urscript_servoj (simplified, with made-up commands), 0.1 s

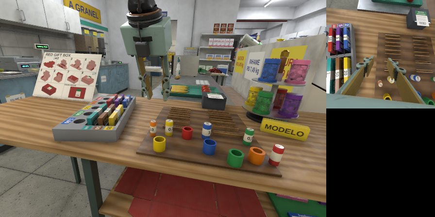R joints 32 30 120 58 13 97, 712 -357 141, 43 -5 -90, -8 -100 1, 52. Torso joints 149. Camera 189 -479 275, 92 17 -34, 20 -98 4
servoj([0.5634, 0.5163, 2.0986, 1.0119, 0.2228, 1.6957])
rq_move(180)
set_torso([0.149])

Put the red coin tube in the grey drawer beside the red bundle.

servoj([0.6217, 0.5328, 2.0411, 0.7827, 0.3347, 1.7323])
